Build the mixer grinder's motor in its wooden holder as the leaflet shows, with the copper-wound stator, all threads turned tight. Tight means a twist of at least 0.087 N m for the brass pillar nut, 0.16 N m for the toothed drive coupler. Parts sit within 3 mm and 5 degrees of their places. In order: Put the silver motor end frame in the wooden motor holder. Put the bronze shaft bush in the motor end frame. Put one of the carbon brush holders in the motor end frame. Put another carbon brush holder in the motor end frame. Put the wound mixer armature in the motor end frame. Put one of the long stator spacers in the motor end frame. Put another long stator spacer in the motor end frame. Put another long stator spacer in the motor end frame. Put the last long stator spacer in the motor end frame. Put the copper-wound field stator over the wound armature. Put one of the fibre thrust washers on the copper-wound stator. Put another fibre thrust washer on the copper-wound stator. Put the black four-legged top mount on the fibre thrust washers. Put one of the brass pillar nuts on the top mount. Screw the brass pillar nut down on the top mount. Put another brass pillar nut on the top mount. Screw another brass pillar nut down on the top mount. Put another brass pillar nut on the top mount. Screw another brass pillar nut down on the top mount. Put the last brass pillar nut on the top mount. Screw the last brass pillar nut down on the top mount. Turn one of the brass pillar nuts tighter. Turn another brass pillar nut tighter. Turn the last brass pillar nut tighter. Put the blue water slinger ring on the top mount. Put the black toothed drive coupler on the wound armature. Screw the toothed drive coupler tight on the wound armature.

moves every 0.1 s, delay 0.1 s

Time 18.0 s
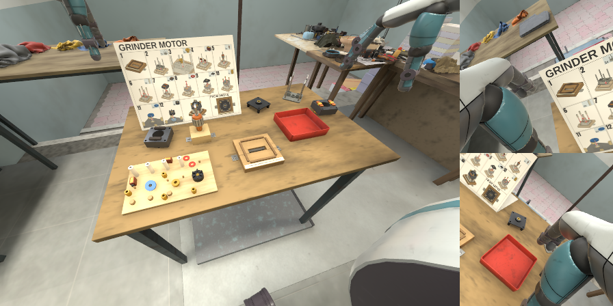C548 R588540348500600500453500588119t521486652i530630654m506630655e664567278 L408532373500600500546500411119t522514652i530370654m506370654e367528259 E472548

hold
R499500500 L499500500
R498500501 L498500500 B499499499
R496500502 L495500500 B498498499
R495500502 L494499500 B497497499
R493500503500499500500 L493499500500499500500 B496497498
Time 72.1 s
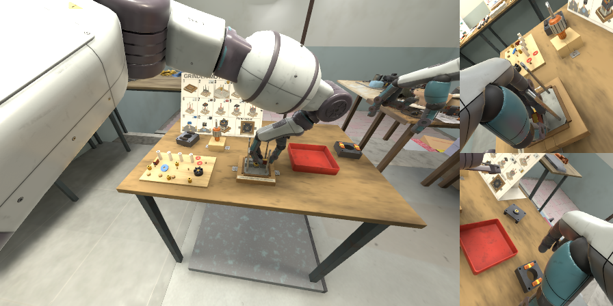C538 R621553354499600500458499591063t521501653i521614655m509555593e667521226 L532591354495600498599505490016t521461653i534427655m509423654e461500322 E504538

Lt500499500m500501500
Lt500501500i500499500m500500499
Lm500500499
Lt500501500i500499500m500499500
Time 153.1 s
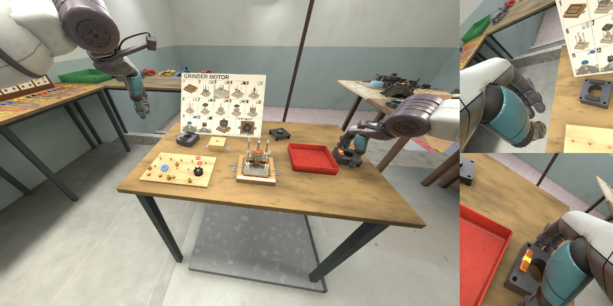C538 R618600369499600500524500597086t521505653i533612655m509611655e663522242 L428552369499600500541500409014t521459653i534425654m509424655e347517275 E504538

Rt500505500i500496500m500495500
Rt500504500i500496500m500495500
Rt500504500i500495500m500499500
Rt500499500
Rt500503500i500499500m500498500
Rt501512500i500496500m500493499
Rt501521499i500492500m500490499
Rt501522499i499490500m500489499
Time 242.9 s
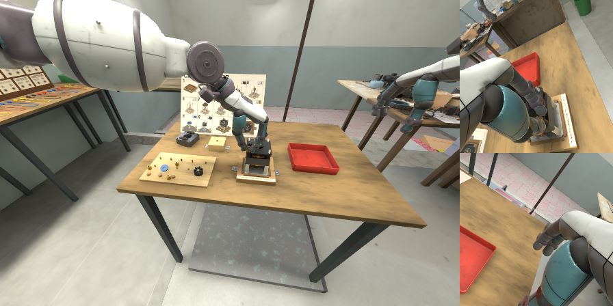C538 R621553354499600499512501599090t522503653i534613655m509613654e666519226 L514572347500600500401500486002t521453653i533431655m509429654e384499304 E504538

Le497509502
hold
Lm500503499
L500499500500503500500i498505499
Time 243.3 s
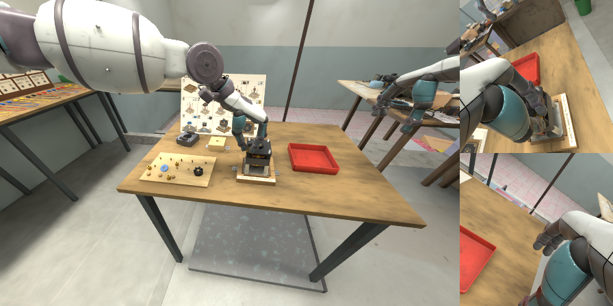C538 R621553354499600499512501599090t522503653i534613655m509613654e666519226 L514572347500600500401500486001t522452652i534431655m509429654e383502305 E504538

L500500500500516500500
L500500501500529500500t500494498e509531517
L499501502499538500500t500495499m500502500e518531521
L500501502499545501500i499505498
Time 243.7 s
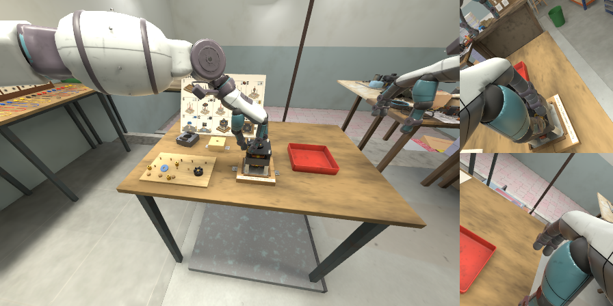C538 R621553354500600499512501599090t522503653i534613655m509613654e666519226 L514572347500600501402500522001t522451652i533430655m509429654e386512311 E504538

L501501502500551501500t500494498i499506497m499503498e539526527
Re500499500 L501501502500555501500t500493498i499507497e550519528
L502501502499557501500m500503499e558511526
L503501501499557502500t500493498i499506498m500503499e561504522
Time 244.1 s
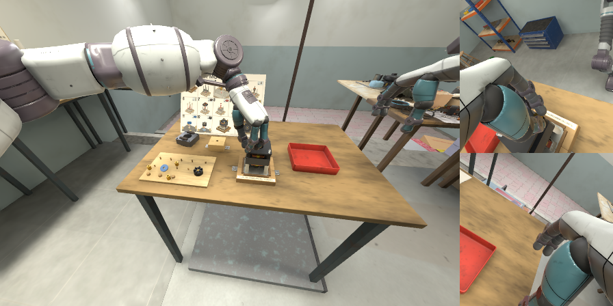C538 R621553354500600499512501599090t522503653i534613655m509613654e666519226 L514572348501600501446500584000t523451653i534432654m508430653e404521321 E504538

L503501500500557502500e560496517
L502500499501558502500e557494513
L502500499501556503500e548495508
L502500499501537503500e532493504
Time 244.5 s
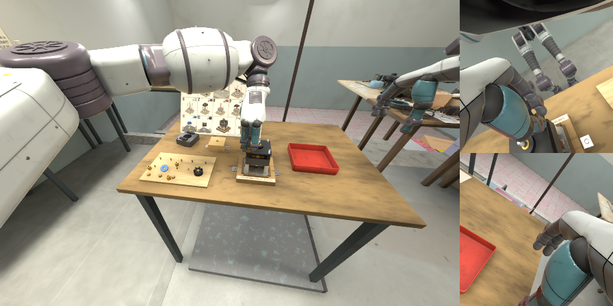C538 R621553355499600499512501599090t522503653i534613655m509613654e666519226 L515572348502600500526500597000t524450653i534432655m508433652e426520327 E504538

L501500499501515503500e514488500
hold
L499500500
L499500500500500501500
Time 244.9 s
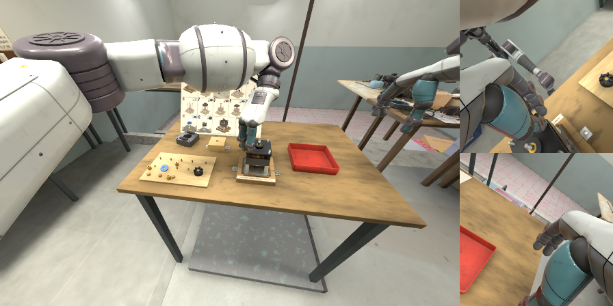C538 R621553355499600499512501599090t522503653i534613655m509613654e666519226 L515572348500600500538500592000t525450653i534431655m508434652e430518327 E504538

hold
hold
Lt497496498i499503499m501498501
Lt497503500i499497500m501494502
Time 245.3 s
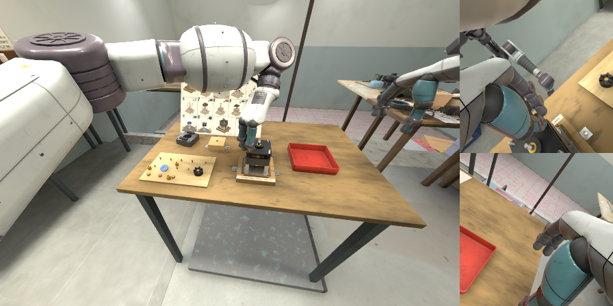C538 R621553354499600499512501599090t522503653i534613655m509613654e666519226 L515572348500600500538500592000t525451653i534431655m508434652e430518327 E504538

Lt497509500i500493500m501491502
Lt497509501i500493500m501490503
Lt498508501i500494500m501492502
Lt499503500i500498500m500496501
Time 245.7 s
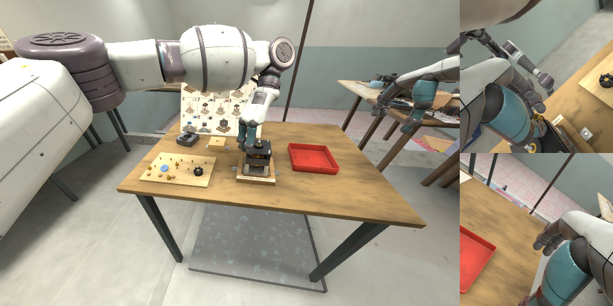C538 R621553355499600499512501599090t522503653i534613655m509613654e666519226 L515572348499600500538500592015t522460653i534424655m509424655e430518327 E504538

Lm500499500
hold
L500494500t500502500i500498500m500499499e500488497
L499486500500498500500e500475494
L494478500500490500500m500499500e490475492
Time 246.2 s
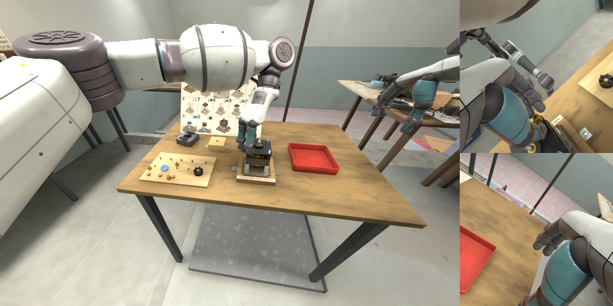C538 R621553354499600499512501599090t522503653i534613655m509613654e666519226 L515570348499600500538500593018t521461653i534423655m509422654e430513326 E504538

L486476500500480500500e476485492
L475486502500471499500e459492490
L468498503500466499500e447504489
L466505502500463499500
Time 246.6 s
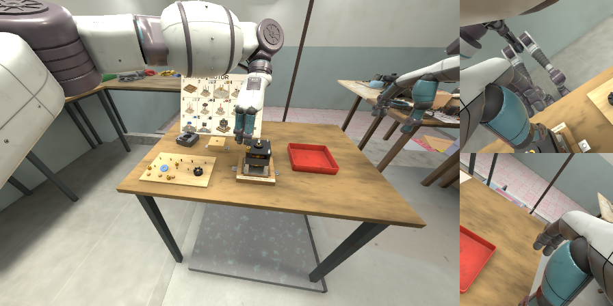C538 R621553354499600499512501599090t522503653i534613655m509613654e666519226 L508563349499600501507499600020t521462653i534421655m509422655e415509322 E504538

L468507502499462499500
L471505501499462499500e443503478
L473505501500462499500e445502475
L475505501500462499500e447501472
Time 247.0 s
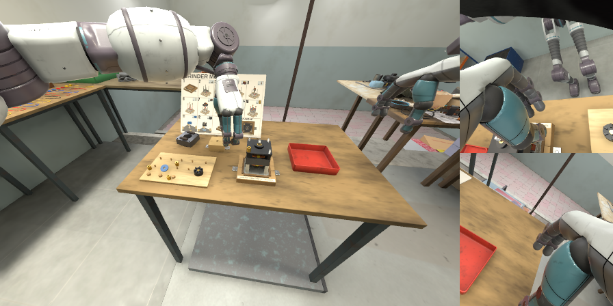C538 R621553355499600499512501599090t522503653i534613655m509613654e666519226 L495566349499600500454499589020t521462653i534421655m509422655e392511313 E504538

L475507501500462499500e450500470
L476505501500462499500e450499466
L476505500500462499500e453500465
L477505500500462499500e456504465
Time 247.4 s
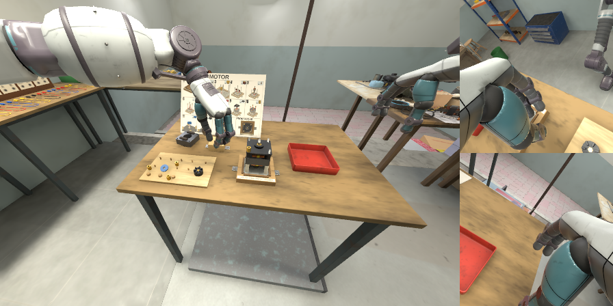C538 R621553354499600499512501599090t522503653i534613655m509613654e666519226 L485568350499600500414499551020t521462653i534421655m509422655e372510300 E504538

L478504500500462499500
L478505501501462499500e463509466
L479505501501462499500e465514467
L479505500501462499500e468515468
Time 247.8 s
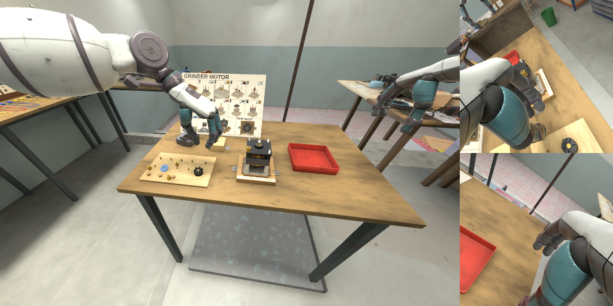C538 R621553354499600499512501599090t522503653i534613655m509613654e666519226 L476570350499600500400499498020t521462653i534421655m509422655e357513287 E504538

L479505500501462499500e473515471
L479504500501462499500e478513474
L480505500501462500500e482511478
L480505501501462500500
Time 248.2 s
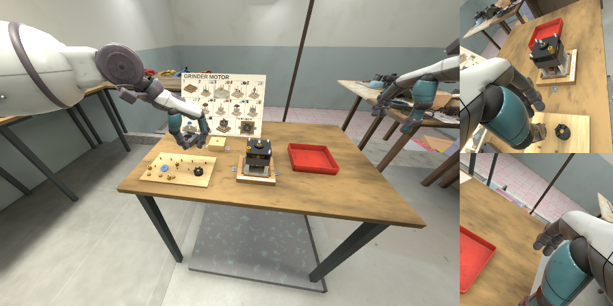C538 R621553354499600499512501599090t522503653i534613655m509613654e666519226 L467572350500600499416500445020t521462653i534421655m509422655e347519276 E504538

L480505501501462500500
L480504501501463500500e495506493
L479504501501462501500e498507499
L479505501501462501500e501503503
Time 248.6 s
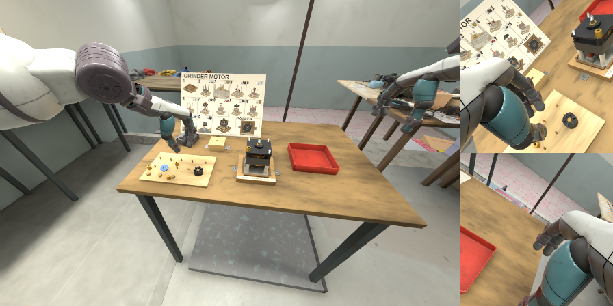C538 R621553354499600499512501599090t522503653i534613655m509613654e666519227 L458574351501600500457500410020t521462653i534421655m509422655e344521272 E504538

L479506502501462501500e505497507
L479505502500462501500e508494511
L478505502500462502500e511493515
L477505501500462502500e514492517
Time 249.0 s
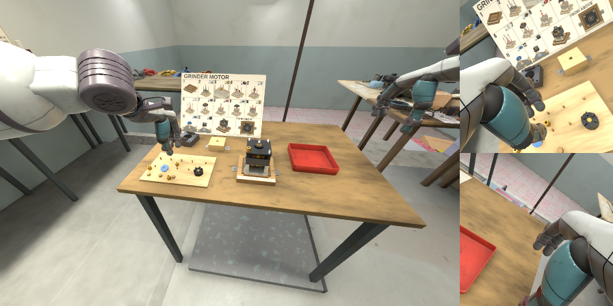C538 R621553355499600499512501599090t522503653i534613655m509613654e666519227 L449576351502600500511500401020t521462653i534421655m509422655e346520275 E504538

L477506502500462502500e514492518
L476506502500462502500e514493518
L474506502500462502500e514494517
L471507502499462502500e513491514
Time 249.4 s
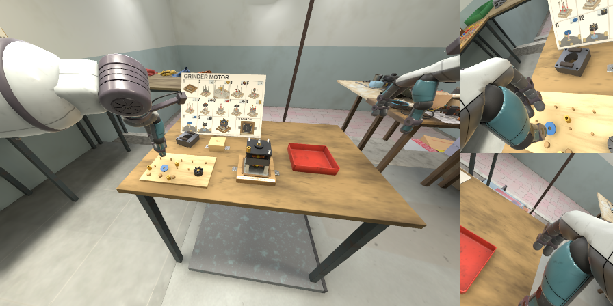C538 R621553355499600499512501599090t522503653i534613655m509613654e666519226 L440578352501600501556500417020t521462653i534421655m509422655e350518280 E504538

L470508502499462501500e511494512
L471514502499463501500e509502512
L474522502499466502500e508508513
L483524502499475502500e509508513
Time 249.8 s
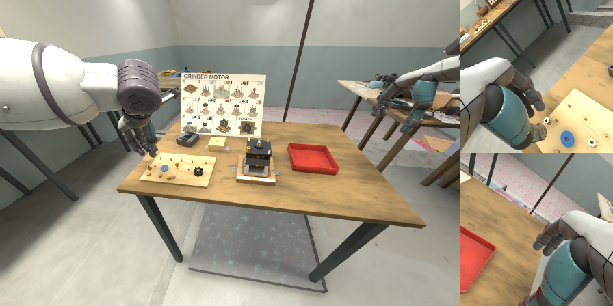C538 R621553355499600499512501599090t522503653i534613655m509613654e666519227 L427583353502600500593499464020t521462653i534421655m509422655e354518285 E504538

L493519501500484502500
L498511500500492501500
L500504500
hold
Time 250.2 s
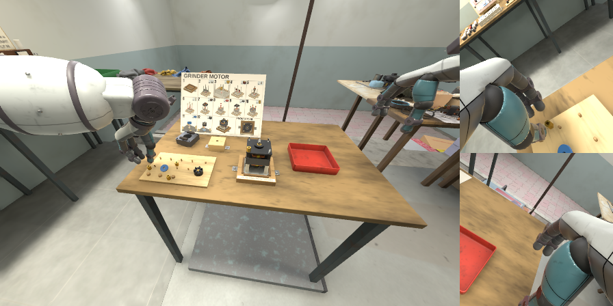C538 R621553354499600499512501599090t522503653i534613655m509613654e666519226 L424590353500600501599500484020t521462653i534421655m509422655e356520287 E504538

hold
L500505501500499501500
L501511502499498501500e505496505
L501518503499498500500e509492507
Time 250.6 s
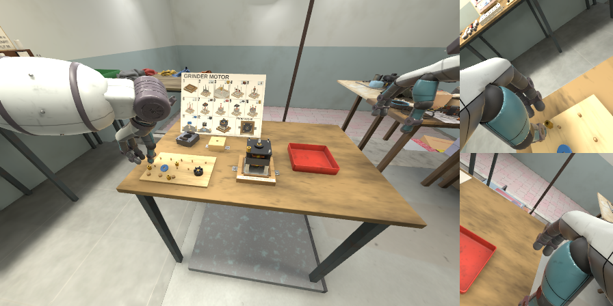C538 R621553354499600499512501599090t522503653i534613655m509613654e666519227 L424591353500600500599500485020t521462653i534421655m509422655e357519289 E504538

L501519503500497500500e508496507
L500517501
L500512500
L500506500
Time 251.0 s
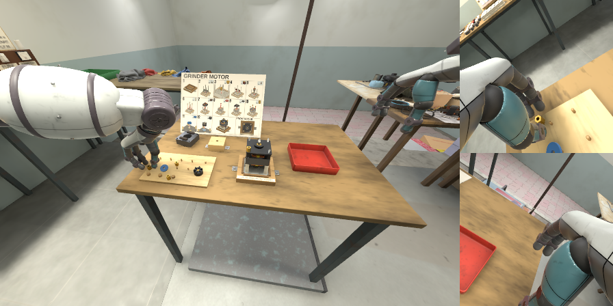C538 R621553354499600499512501599090t522503653i534613655m509613654e666519226 L424599354499600500599500488020t521462653i534421655m509422655e359519291 E504538

hold
hold
Lt500497500i500504500m500504500
Lt500496500i500505500m500505500
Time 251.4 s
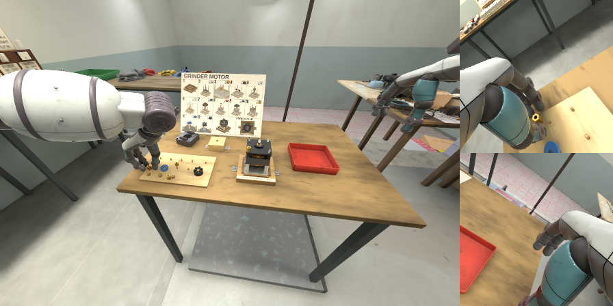C538 R621553354499600499512501599090t522503653i534613655m509613654e666519226 L424599354500600500599500488019t521462653i534422655m509422655e359519291 E504538

Lt500496500i500505500m500505500
Lt500495500i500505500m500506500
Lt500496500i500505500m500506500
Lt500496500i500505500m500506500
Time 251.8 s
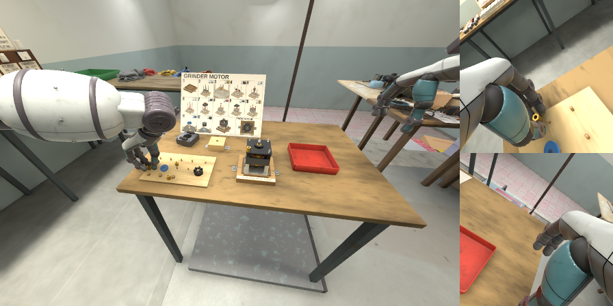C538 R621553354499600499512501599090t522503653i534613655m509613654e666519226 L424599354500600500599500488008t521457653i534429655m509430655e359519291 E504538

L499501500t500495500i500506500m500506500
Lt500495500i500506500
Lt500498499i499501499m500501499
Lt501495498i499502498m500501498
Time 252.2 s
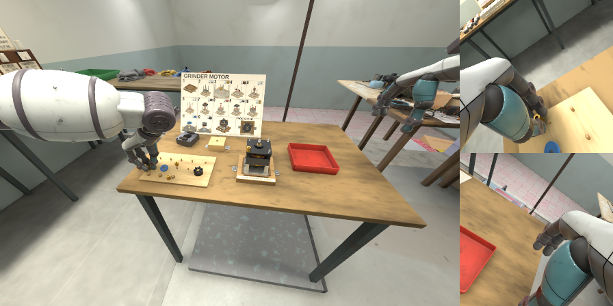C538 R621553354499600499512501599090t522503653i534613655m509613654e666519226 L424599354500600500599500488002t521456654i534433655m509434655e359519291 E504538

Lt501491497i498502498m499503498
Lt501490497i499504499m499504498
hold
Li499506498
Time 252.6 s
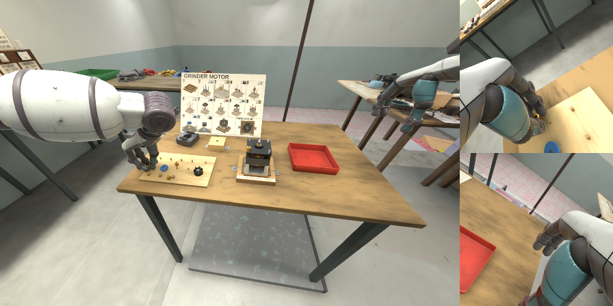C538 R621553354499600499512501599090t522503653i534613655m509613654e666519226 L424599354500600500599500488000t521454653i534432655m509435654e359520291 E504538

hold
hold
L500493500
L502485500
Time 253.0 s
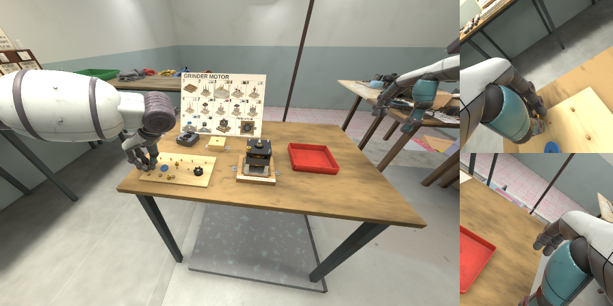C538 R621553354499600499512501599090t522503653i534613655m509613654e666519226 L424599354500600500599500488000t521454653i534433654m509435654e359519290 E504538

L509475500
L519469498e512482507
L534471497
L546479496e533475523
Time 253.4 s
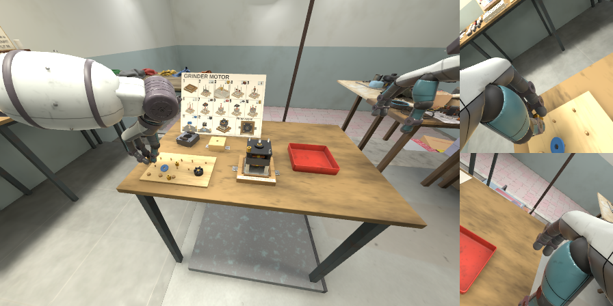C538 R621553355500600499512501599090t522503653i534613655m509613654e666519227 L432587354500600501599500488000t521454653i534433654m509435654e363514294 E504538

L551485496499501501500e541472526
L552484497e543474525
L552485496e541480523
L552485495e546472519
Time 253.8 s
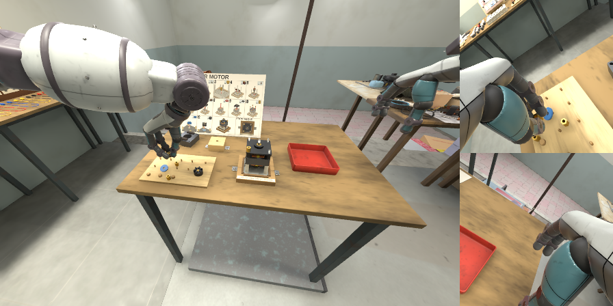C538 R621553354499600499512501599090t522503653i534613655m509613654e666519226 L453581352499600500599501487000t521454653i534433654m509435654e380503304 E504538

L552485495e547471516
L553483496e544478515
L553484496500501499500e543484514
L552485496e550473508
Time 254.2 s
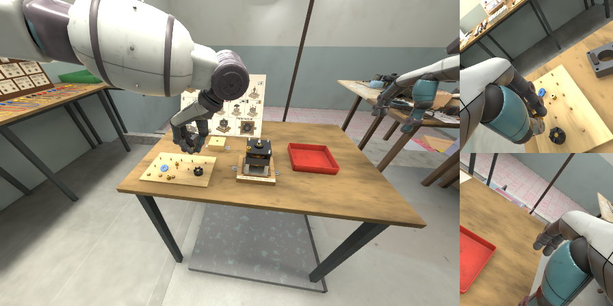C538 R621553354500600499512501599090t522503653i534613655m509613654e666519226 L476574350499600500599501487000t521454653i534433654m509435654e400493311 E504538

L552485495e550474506
L552484495e548484507
L552485495499501499500e544493508
L551486496e547491505
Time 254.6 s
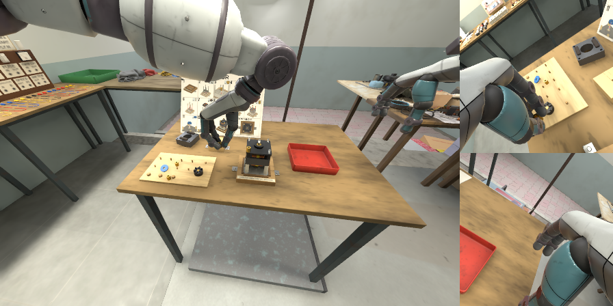C538 R621553354499600499512501599090t522503653i534613655m509613654e666519227 L498568348499600500599501486000t521454653i534433654m509435654e421485314 E504538

L552485496e553478496
L552485495e553479494
L551484495e549488496
L548489496
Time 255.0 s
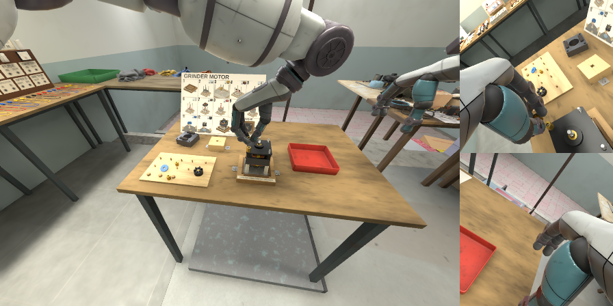C538 R621553355499600499512501599090t522503653i534613655m509613654e666519227 L520562346499600499599501486000t521454653i534433654m509435654e443478313 E504538

L537501497
L525514498
L512519499
L504517500
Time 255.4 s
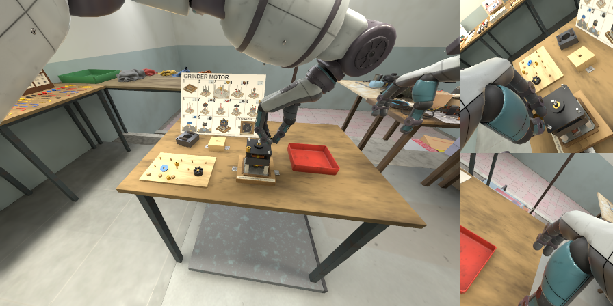C538 R621553354499600499512501599090t522503653i534613655m509613654e666519226 L532565344499600499599501486000t521454653i534433654m509435654e455482314 E504538

L500509500
Lm500502499
hold
hold
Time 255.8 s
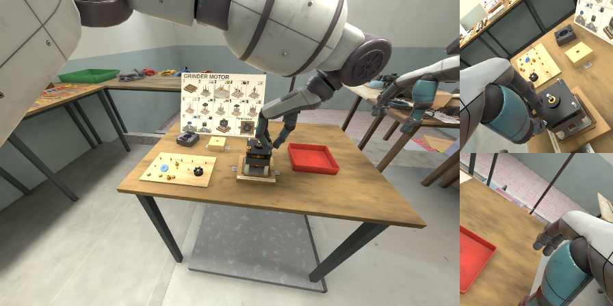C538 R621553355499600499512501599090t522503653i534613655m509613654e666519226 L532568344499600499599500486000t521454653i534433654m509435654e455483315 E504538

L499503500
L499506500501501500500
L499508500
L500506500
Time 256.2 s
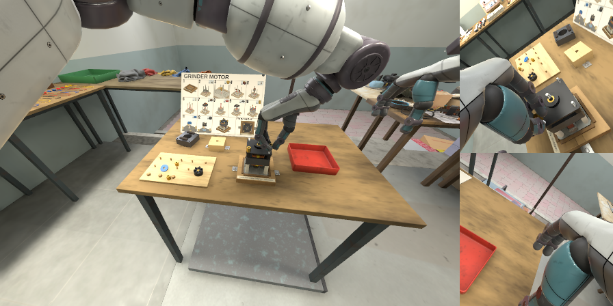C538 R621553355499600499512501599090t522503653i534613655m509613654e666519226 L532570344500600500599500485000t521454653i534433654m509435654e455484315 E504538

L500504500
hold
hold
hold
L500503500
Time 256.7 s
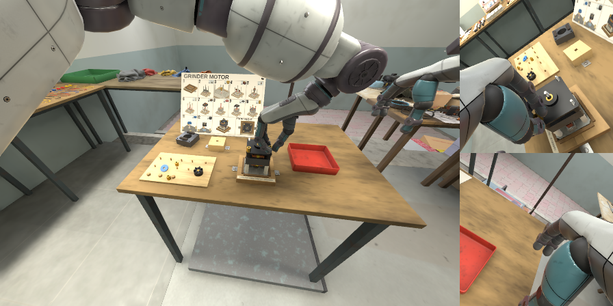C538 R621553355499600499512501599090t522503653i534613655m509613654e666519226 L532571344500600500599501485000t521454653i534433654m509435654e455484315 E504538

L500505500e502500500
L500504500e502499499
hold
hold
